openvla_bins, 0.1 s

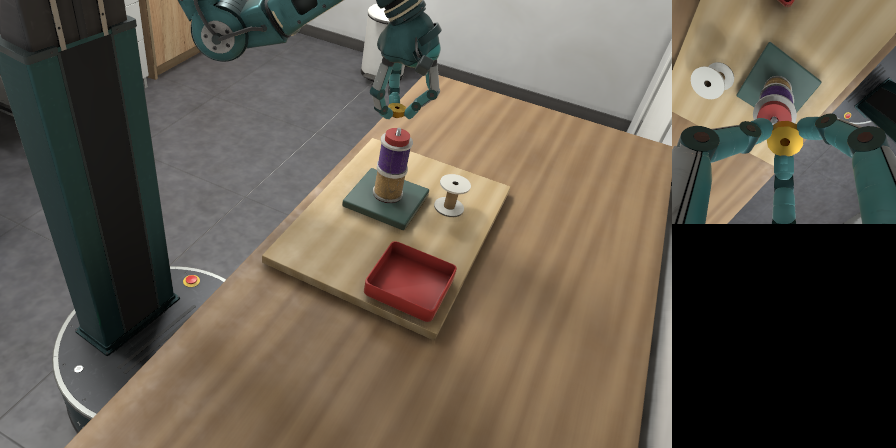R 105 -197 982, -8 75 65, -92 -30 23, 25, tips 0 -20 151, 19 11 151, -18 10 151. Base. Camera 1520, 9 -75 -65

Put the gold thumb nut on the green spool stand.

130 126 130 128 127 127 18 128 128 128 128 127 128 128 128 128 128 128 128
